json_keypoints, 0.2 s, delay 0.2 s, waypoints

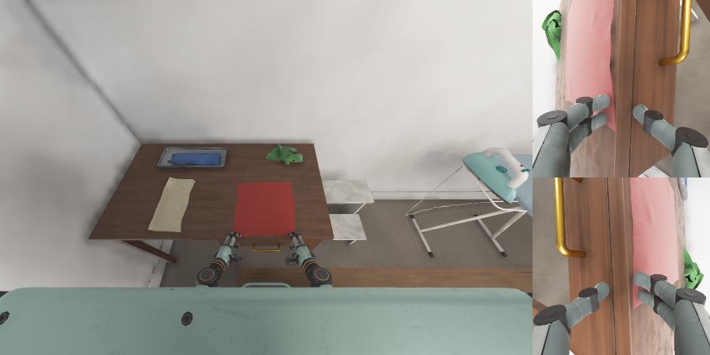R 357 -116 793, 76 30 -57, 60 0 80, 31, tips 0 -23 145, 12 22 146, -12 27 147. L 357 137 796, 77 -27 -58, -60 0 -80, 28, tips 0 23 146, 12 -21 146, -12 -24 147. Base. Head 0 55. Camera 122 0 1633, 57 0 -82, 0 -100 0
{"right": {"points": [265.0, -152.7, 861.9, 341.4, -116.5, 773.0, 371.7, -116.4, 813.5], "thumb": [0.0, -23.0, 145.2], "index": [11.5, 22.1, 146.3], "middle": [-11.5, 27.3, 146.9]}, "left": {"points": [264.7, 170.3, 865.0, 342.5, 137.4, 776.3, 371.5, 137.3, 815.1], "thumb": [0.0, 22.9, 145.5], "index": [11.5, -21.5, 146.2], "middle": [-11.5, -23.8, 146.7]}, "base": [0.0, 0.0, 0.000], "head": [0.001, 0.959]}

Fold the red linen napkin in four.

{"right": {"points": [259.5, -152.8, 862.0, 341.7, -116.6, 780.2, 363.8, -116.5, 811.3], "thumb": [0.0, -16.8, 145.1], "index": [11.5, 15.0, 146.4], "middle": [-11.5, 19.9, 145.9]}, "left": {"points": [259.8, 170.4, 865.0, 342.8, 137.5, 782.6, 364.8, 137.4, 813.6], "thumb": [0.0, 16.2, 146.0], "index": [11.5, -17.5, 146.2], "middle": [-11.5, -18.8, 146.7]}, "base": [0.0, -0.3, 0.000], "head": [0.002, 0.959]}
